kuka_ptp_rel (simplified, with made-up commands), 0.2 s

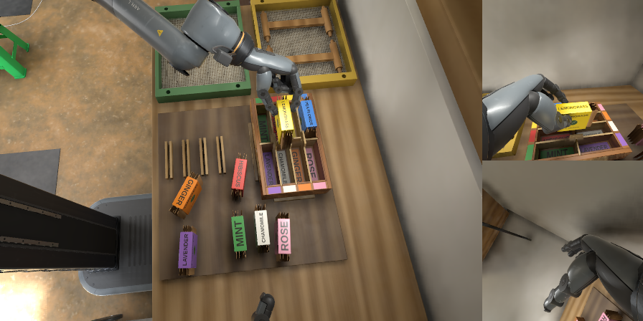R joints -19 7 -5 139 7 -39 102, 531 -241 335, 75 66 0, 64 -72 -26, 96, tips 17 -13 122, 29 106 124, 6 107 125, -18 107 121. L joints 16 58 -41 114 23 -35 85, 593 156 171, 18 -58 -79, -98 -19 -9, 11, tips 16 -27 123, 25 -64 124, 6 -45 63, -14 -42 56. Torso joints 799. Camera 471 -152 722, 3 34 -94, 99 -10 0

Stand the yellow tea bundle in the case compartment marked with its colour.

R: PTP_REL {A1 0.04, A2 -0.05, A3 -0.05, A4 -0.02, A5 -0.09, A6 -0.03, A7 0.00}
L: PTP_REL {A1 3.95, A2 2.20, A3 -1.13, A4 -5.20, A5 7.82, A6 3.84, A7 -4.36}
L: GRIP(0.0)
